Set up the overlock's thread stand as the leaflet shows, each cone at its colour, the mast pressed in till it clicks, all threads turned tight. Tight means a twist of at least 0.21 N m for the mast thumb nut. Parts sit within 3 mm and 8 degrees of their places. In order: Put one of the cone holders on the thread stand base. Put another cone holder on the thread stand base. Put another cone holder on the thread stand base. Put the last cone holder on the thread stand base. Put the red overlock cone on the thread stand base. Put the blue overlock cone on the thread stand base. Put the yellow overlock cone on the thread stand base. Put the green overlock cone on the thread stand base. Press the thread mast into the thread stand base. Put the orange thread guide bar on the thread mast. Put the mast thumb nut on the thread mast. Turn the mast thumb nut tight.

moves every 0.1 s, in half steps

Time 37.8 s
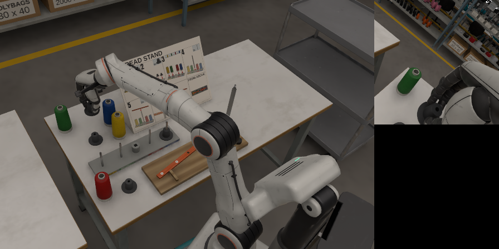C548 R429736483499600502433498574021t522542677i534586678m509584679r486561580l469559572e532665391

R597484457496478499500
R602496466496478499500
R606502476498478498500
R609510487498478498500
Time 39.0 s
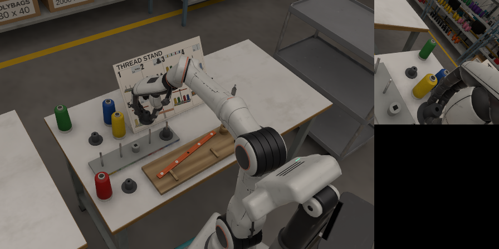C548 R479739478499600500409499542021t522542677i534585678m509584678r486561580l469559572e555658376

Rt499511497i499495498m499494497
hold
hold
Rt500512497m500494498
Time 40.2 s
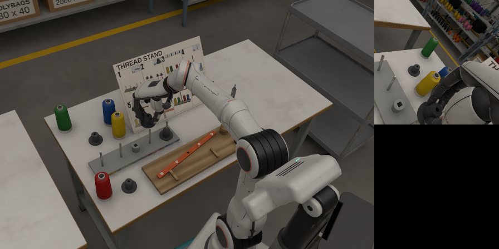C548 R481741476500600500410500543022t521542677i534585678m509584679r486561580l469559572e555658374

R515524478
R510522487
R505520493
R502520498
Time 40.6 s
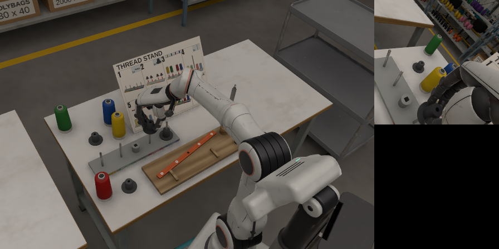C548 R483747473500600500410500543022t521542677i534585678m509584679r486561580l469559572e556657372

R500522498
R502530498
R502544500
R502556498t500513497i499494498m500492497
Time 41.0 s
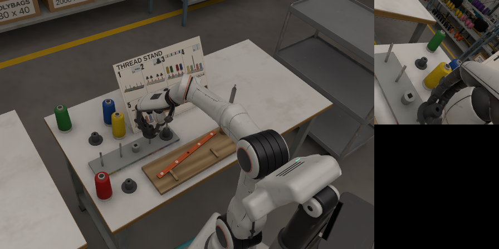C548 R483755473500600500409500543021t521542677i534586678m509584679r486561580l469559572e556658374

R504560497t501514496i498493498
R504554497t501515496m500491496
R504546497i498492498
R504534497
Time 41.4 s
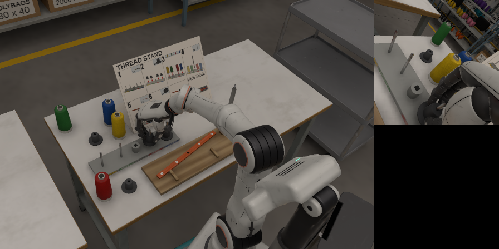C548 R483765473500600500409500542021t522543676i534586678m509585679r486561580l469559572e554658378

R504526497
R504518497
hold
hold
hold
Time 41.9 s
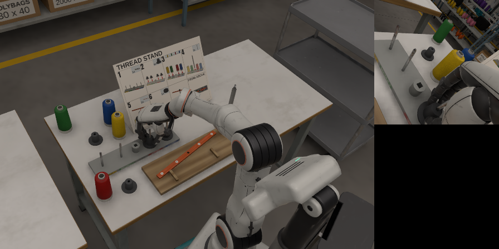C548 R483769473499600500409499542021t522543676i534587678m509585679r486561580l469559572e553658379

R504502497t500507498i499496498m500495498
Rt500499500i500499500m500499500
Ri500501500m500501500
Rt500498500i500501500m500501500
Rt500498500i500502500m500502500
R502496498t500497500i500502500m500502500
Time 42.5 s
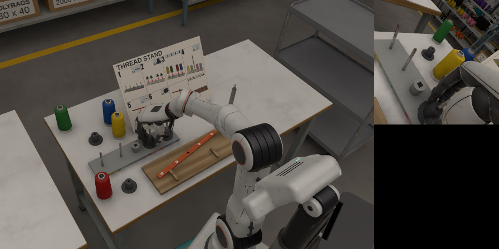C548 R483769473500600500409500542027t522540676i534590679m509588679r486561580l469559572e553658379

R502476498t500493500i499509500m500512499r500497504l501498503
R500452498t500488500i499514499m500518498r500496505l501496505
R500430500t500484500i500517499m500519498r500497509l500499506
R498420500t500488500i500512500m500512500r500499507l500499504
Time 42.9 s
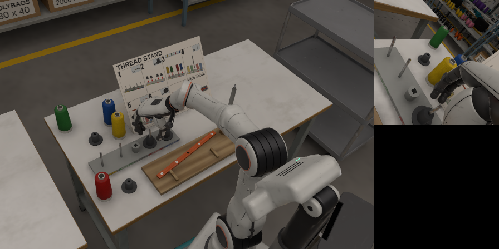C548 R483757473500600500410499543061t522525677i534607678m509608677r486557588l469556578e555658375

R496416497t500495500m500505500r500500506
R488420489m500501501r500500503l501500502
R467436468498496500500r500500503l501500502
R445456449498494500500l501500502
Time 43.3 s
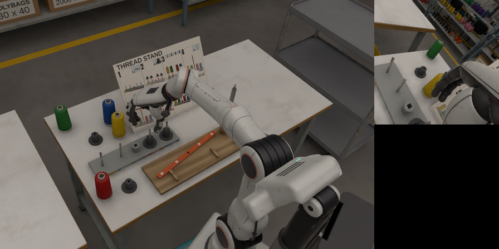C548 R480743470499600500409500542066t522523677i533610678m509611678r486557592l470556581e557657370

R428474445500494500500r500500502l500500503
R415482451500492500500
R407490468498492500500l500500502
R401496487498492502500
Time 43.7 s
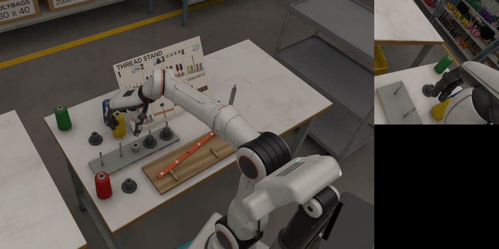C548 R459739459501600500407501537066t522523677i533610678m509611678r486557594l469556584e556657371

R400506505500492502500
R401516517500492502500
R411530530499492504500
R423542543501494504500
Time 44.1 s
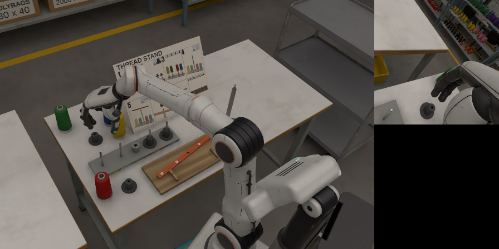C548 R438744464502600499405502531066t522523677i533610678m509611678r486557594l469556584e543660384

R436552551501494504500
R450552551501494504500
R466544545
R478530531503498506500
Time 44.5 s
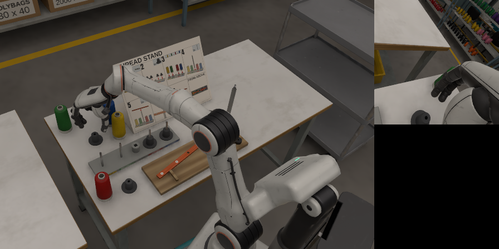C548 R428754474501600499404502527066t522523677i533610678m509611678r486557594l469556584e531667396

R490516517
hold
hold
hold
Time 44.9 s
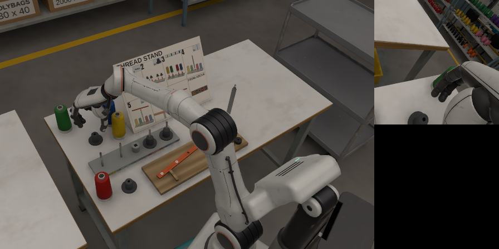C548 R427755476500600500404500526066t522523677i533610678m509611678r486557594l469556584e529668398

R506520501500500500500t500503500i500497500m500497500
R509544505t500505500i500495500m500494500
R507560505i500494500
R506562503t500504500i500494500m500494500
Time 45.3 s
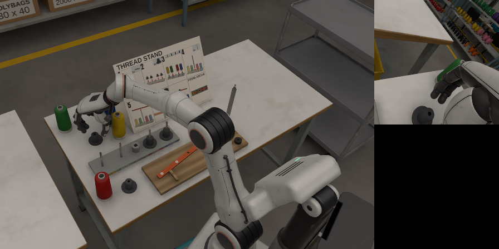C548 R428766476500600500404500526056t522527677i533604678m509605678r486557594l469556584e528669400

R504552501t500504500i500494500m500494500
R504538499i500494500m500494500
R502518500t499504500i500494500m500494500
Rt499504500i500494500m500494500
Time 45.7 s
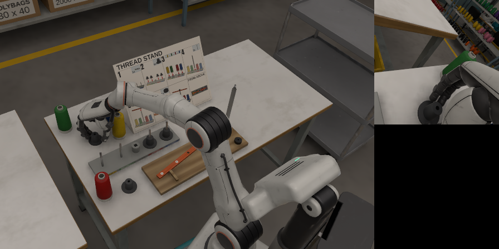C548 R428773477500600500404500526043t521532677i533596678m509597678r486557594l469556584e527671402

R502498500t500504500i500494500m500494500
Rt500505500i500494500m500494500
Rt500505500i500494500m500494500
Rt500505500i500494500m500494500
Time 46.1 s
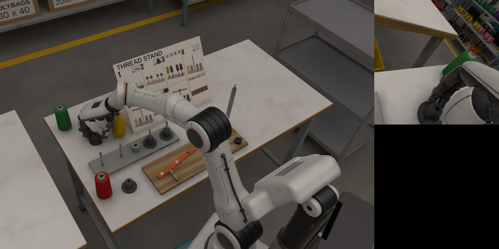C548 R428773477500600500404500526031t521537677i533589678m509590678r486557594l469556584e527671402

Rt500505500i500494500m500494500
Rt500505500i500494500m500494500
Rt500501500i500499500m500494500
Rt500505499i500497499m500498499r500500499
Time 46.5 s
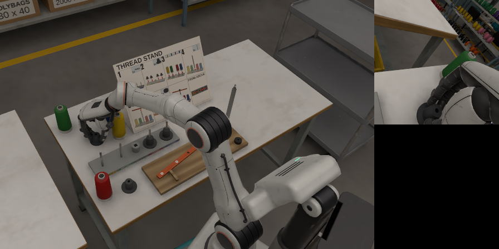C548 R428773477500600500404500526023t521539677i534584679m509584679r486557594l469556584e527671402

Rt501511497i499495498m499497497r500500496l501500498
Rt501513497i499494498m499496497l501501496
Rr500500496
Rt501512497i499493498m500494498r500500496l501501496
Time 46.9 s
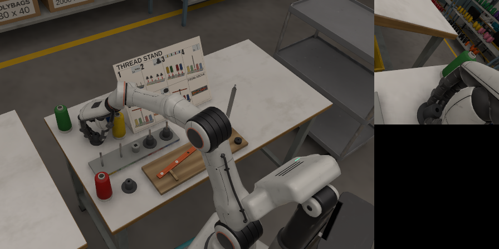C548 R428773477500600500404500526021t521541677i534584678m509584678r486557589l470557580e527671402

Rr500500496l501501497
Rt501513497r500501496l500501497
Rr500501496l500501497
Ri498492498r500501496l500501497
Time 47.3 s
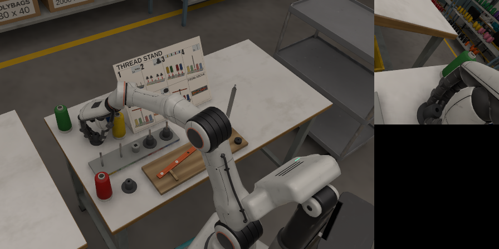C548 R428773477500600500404500526021t521541677i534584678m509583678r486558584l470558576e527671402

R502494498t501514497r499501496l500501497
R502476498l500501497
R499456496m500494497r499502498
R500434486500504500500t502515496i499491497m500493497
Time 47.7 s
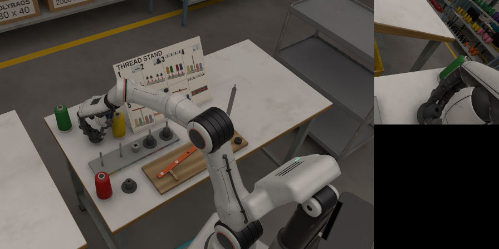C548 R428766476500600500404500527021t521541677i534584679m509583678r486559580l469559573e528669400

R501424474500508500500t502516496r500502499
R499416460500512500500i498491497r500502499
R501418447500514500500m499493497
R515422446500518498500
